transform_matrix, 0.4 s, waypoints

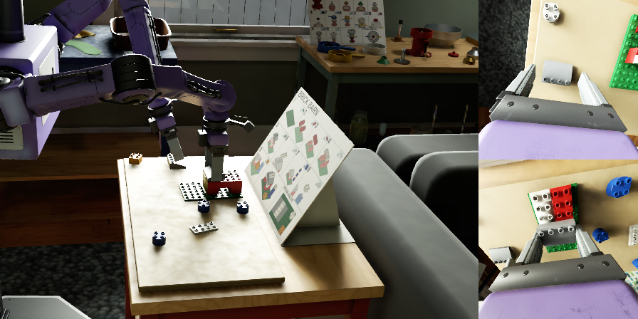R 553 -1 77, 0 0 -100, 19 -98 0, 63. L 452 168 62, 33 5 -94, 15 -99 0, 84. Base. Camera 444 -1608 837, 10 91 -41, 99 -8 7
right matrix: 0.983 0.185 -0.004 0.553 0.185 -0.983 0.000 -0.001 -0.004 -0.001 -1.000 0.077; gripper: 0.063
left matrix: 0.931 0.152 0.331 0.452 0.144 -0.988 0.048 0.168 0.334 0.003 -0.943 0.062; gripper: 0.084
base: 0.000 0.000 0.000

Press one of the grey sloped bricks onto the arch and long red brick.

right matrix: 0.984 0.177 -0.003 0.553 0.177 -0.984 0.002 -0.002 -0.003 -0.002 -1.000 0.075; gripper: 0.050
left matrix: 0.932 0.152 0.331 0.452 0.144 -0.988 0.048 0.168 0.334 0.003 -0.943 0.062
